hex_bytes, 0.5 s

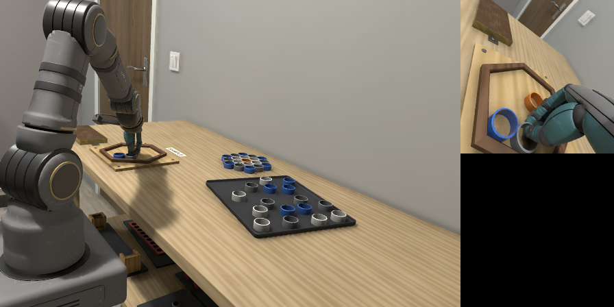R -259 348 1085, -2 100 9, 8 -9 99, 0, tips 13 33 104, 18 45 105, 3 45 105. Base. Camera 374, 3 28 96, 100 -10 0

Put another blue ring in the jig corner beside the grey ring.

8008027F7800800800E517FF7E27FF80184A8047FF84E809800800800
